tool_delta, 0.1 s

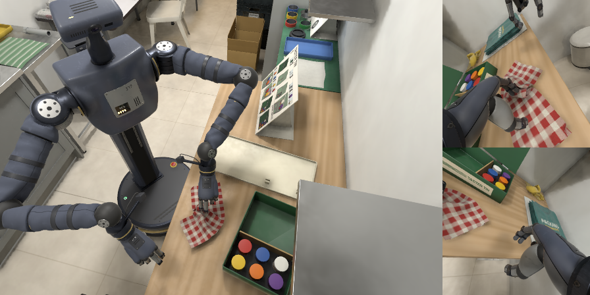R -237 902 226, 0 100 1, 79 0 -61, 59, tips 15 10 125, 23 84 125, 6 84 126, -10 40 66, -21 39 60. L -67 954 435, 0 100 0, 0 0 100, 60, tips 15 -9 124, 24 -84 125, 6 -84 125, -10 -40 66, -21 -39 59. Base. Camera 1002, 0 81 59, 100 0 0

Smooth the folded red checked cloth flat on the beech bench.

R541515513499499511499t500500500i500500500m500500500r500500500l500500500 L499524500500500489499t500500500i500500500m500500500r500500499l501500500 B500500500
